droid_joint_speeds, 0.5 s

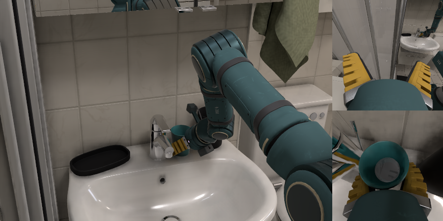R joints 80 50 -26 85 123 41 49, 51 -847 868, 32 -66 -68, -90 -43 0, 54. L joints 11 28 -4 117 70 69 25, 502 104 1145, 15 -97 -18, -98 -12 -14, 87. Torso joints 176. Camera 444 229 1564, -27 -85 -45, -96 29 1

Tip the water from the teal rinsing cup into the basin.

[-0.03, -0.21, -0.04, 0.38, 0.08, 0.12, -0.21, 0.49, 0.00, 0.00, 0.00, 0.00, 0.00, 0.00, 0.00, 0.00, 0.000]
